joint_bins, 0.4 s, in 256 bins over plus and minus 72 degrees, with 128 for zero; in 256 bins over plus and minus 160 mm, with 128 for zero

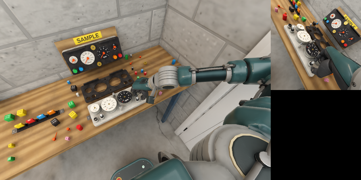R joints 85 81 -111 133 50 -39 34, 400 -192 74, 0 0 -100, 83 56 0, 10, tips 15 29 124, 15 65 125, 6 43 74, -10 40 66, -21 39 60. Torso joints 738. Base. Camera 117 -36 598, 52 -24 -82, -43 -90 0

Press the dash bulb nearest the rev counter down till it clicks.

127 129 127 128 126 129 128 28 128 128 128 128 128 128 128 128 128 128 128 128 128 128 128 128 128 128 128
